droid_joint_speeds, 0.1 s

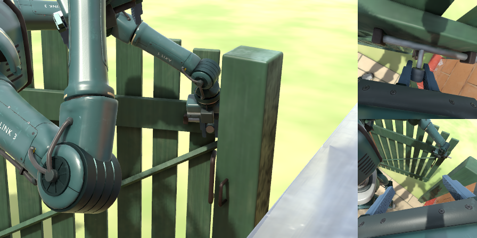R joints 59 59 1 132 -55 96 -21, 280 -189 1333, 23 73 -65, 94 1 34, 110. L joints 87 15 -123 49 -95 64 -74, 644 246 934, 22 33 -92, 90 -43 6, 24. Torso joints 501. Camera 116 -1176 1561, 27 89 -36, 96 -28 3

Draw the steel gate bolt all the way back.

[0.00, 0.00, 0.00, 0.00, 0.00, 0.00, 0.00, 0.00, 0.04, 0.08, -0.03, 0.18, -0.04, -0.01, 0.10, 1.00, 0.000]
